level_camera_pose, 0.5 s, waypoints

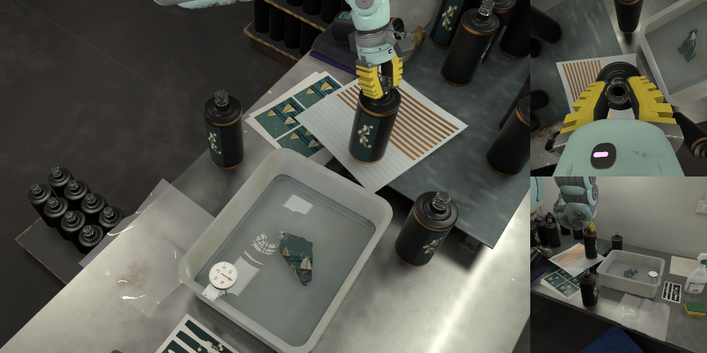R 231 715 688, 28 90 -32, -79 2 -62, 22. Camera 1023, 0 83 55, 100 0 0
R558679422528590468421502438022

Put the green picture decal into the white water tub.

R519681438531591473432501426003
